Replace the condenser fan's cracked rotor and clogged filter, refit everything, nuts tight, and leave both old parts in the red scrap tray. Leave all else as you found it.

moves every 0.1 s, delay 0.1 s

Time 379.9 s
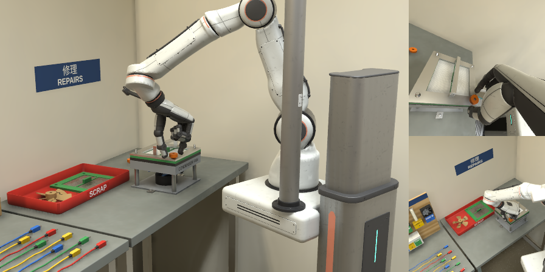C513 R470619686500600500577500563028t521533676i523602678m509562596r486559584l469557576e536504642

R492476509500489500500m500499507r500500505
R484480516500487500500r500500503l501500502
R476487522500485500500m500500503r500500503l501500502
R472493525500483500500l501500502
R471497527501482501500r500499502l500500502
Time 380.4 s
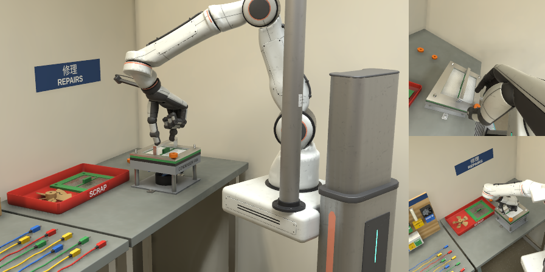C513 R462610693501600499560500580030t521531676i522602678m509562605r486558592l470556582e539503642

R471499528501482501500
R471502527501483501500l500500502
R471506527501482501500
R471509526501482502500
R472510526501482502500
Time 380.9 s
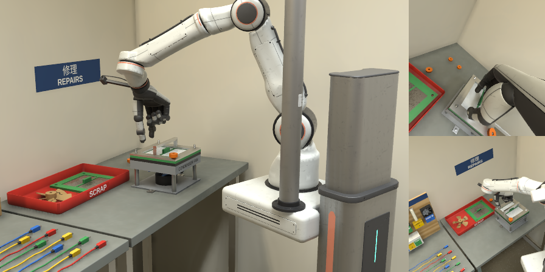C513 R445611708502600499530500595030t521531676i522602678m509562605r486557594l469556585e531506647

R472513525501482502500
R473515524501483502500
R474518524501482502500
R475519524501482502500
R475520523501483502500
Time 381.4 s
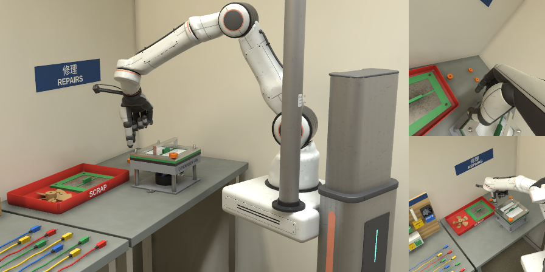C513 R428621723502600499493501600030t521531676i522602678m509562605r486557594l469556585e521512654

R475521523501483502500
R476522522500482502500
R476522522500482502500
R476522522501483502500
R476523522501483502500
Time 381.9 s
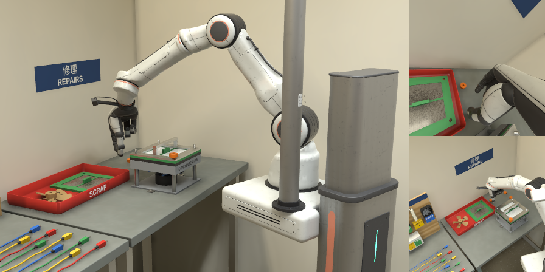C513 R415632734502600499464501593030t521531676i522602678m509562605r486557594l469556585e514519662

R476524522500482502500
R477523522500482502500
R481520518501486503500
R486516514501489503500
R492509508501493502500
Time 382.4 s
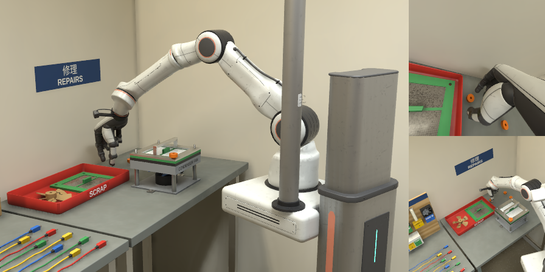C513 R403644744502600500438501578030t521531676i522603678m509562605r486557594l469556585e506531672

R498503503
hold
hold
R501505500t501502500i500498500
R502510499499500501500t501504500i500495500
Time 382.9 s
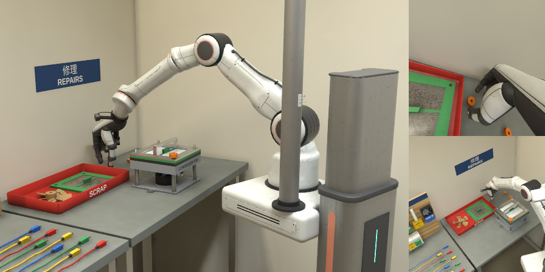C513 R401647746500600501435500576030t521531676i522602678m509562605r486557594l469556585e505534674

R502512499t500504500
R502509500t500504500i500495500
R501506500t500503500i500495500
R501503500t500503500i500495500
Rt500503500i500495500
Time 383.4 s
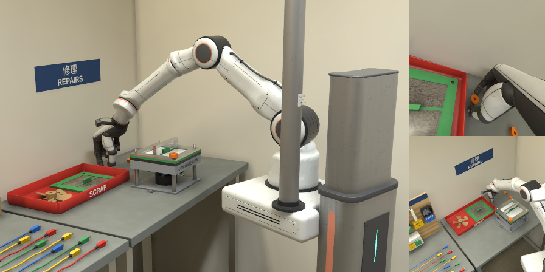C513 R401652745500600499435500576020t522537676i522595678m509562605r486557594l469556585e504536675

Rt500503500i500495500
Rt500503500i500495500
Rt500504500i500494500
Ri500494500
Rt499504500i500494500
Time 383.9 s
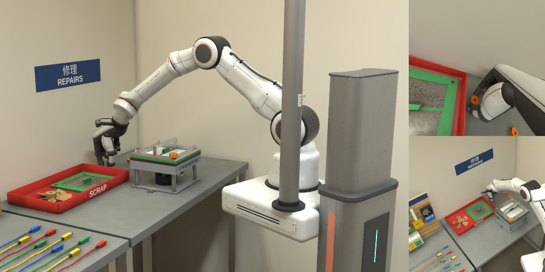C513 R401652745500600500435500576013t522541676i522588679m509562606r486557594l469556585e504536675

Rt500503499i501495498m499500499l501500499
Rt501511497i502489496m500500496r500501497l501500497
Rt502518495i503483494m500499495r500500496l501501496
R502499499500501500500t502519495m500500495r500500496
R502494499500503500500t502519495i503483494m500500495r500500496l501501496
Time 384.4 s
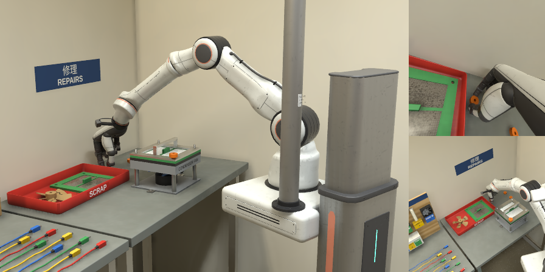C513 R401652745500600500435500576010t522542676i523585678m509562601r486557590l470557581e504536675

R501488499500505500500m500500496r500500496
R504480496500508500500i502482494m500500496r500500496l500501497
R508474491500512500500m500500496r500501496l500500497
R513471485501515500500
R518473480500517499500m500500496r499501496l500501497
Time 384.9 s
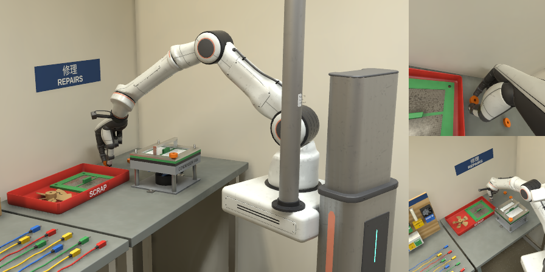C513 R403643743499600500447500585011t522542676i522585678m509562595r486558585l470558577e505532672

R520475476500518499500m500500496r499501496l500501497
R521476475500518499500
R522477474500518499500m500501497r500502498l500501498
R523478474499517499500
R523479473499517498500
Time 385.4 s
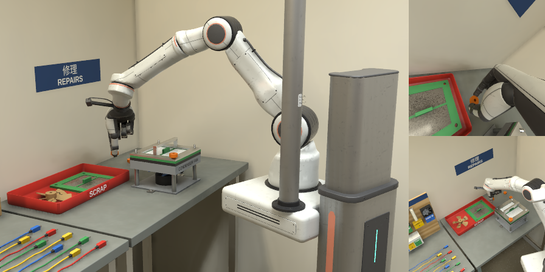C513 R414630730498600501478499598011t522542676i522585678m509563590r486559580l469559573e512520661

R522479474499518498500m500501499r499502499
R522480473499518499500
R522480473499517499500
R523480473499517498500
R522480474499517498500
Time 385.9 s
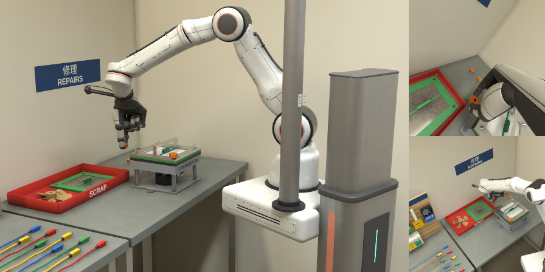C513 R427618715498600501514499599011t522542676i522585678m509564589r485561579l469560572e519512651

R523483473498517499500
R523487474498517499500
R517496480499514498500
R511505487499510498500
R507510493499507498500
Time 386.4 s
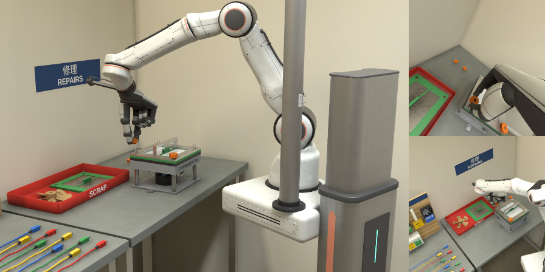C513 R436613703499600501541500591011t522542676i522585678m509564589r485561579l469560572e522510647

R504508498499504499500
R502505500499502500500
R501501500
hold
hold
R502499501
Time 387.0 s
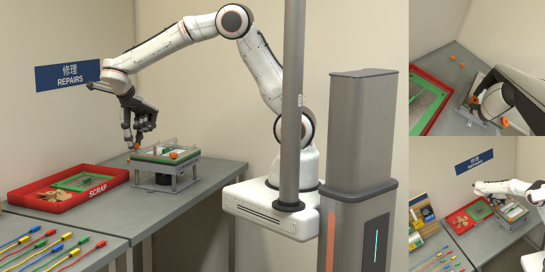C513 R436616703500600500544500590011t522542676i522585678m509564589r485561579l469560572e520511647

R502500503
hold
R501501501
R501502500
R502504500
